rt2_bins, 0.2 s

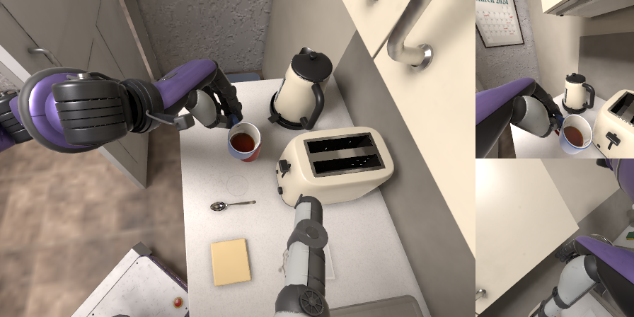R 624 -360 480, 94 -1 -35, -1 -100 0, 168, tips 26 -19 216, 37 182 218, 7 183 219, -22 184 213, -49 181 180. L 822 -19 207, 32 -42 -85, -88 -45 -11, 0, tips 25 -73 216, 37 -90 218, 7 -95 219, -22 -90 213, -48 -93 191. Camera 536 -227 726, 36 23 -91, 60 -80 4

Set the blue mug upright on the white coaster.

0 128 128 128 128 128 128 0 128 128 128 128 128 128 128 128 128 128 128 128 128 128 128 102 103 120 111 143 128 255 128 128 128 128 128 128 128 128 128 128 128 128 128 128 128
